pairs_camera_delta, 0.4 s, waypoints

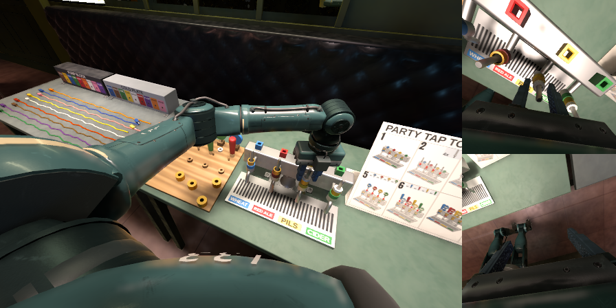R 460 168 118, 0 71 71, 85 37 -37, 110. L 226 67 551, 0 70 71, 100 4 -4, 35. Base. Head 32 45. Camera 586, 0 -71 -71

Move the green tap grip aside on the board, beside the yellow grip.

L: position x=+0 y=-30 z=-29 rotation rx=+0.0 ry=+0.2 rz=+0.2 | head pan=-0.1 tilt=+0.0
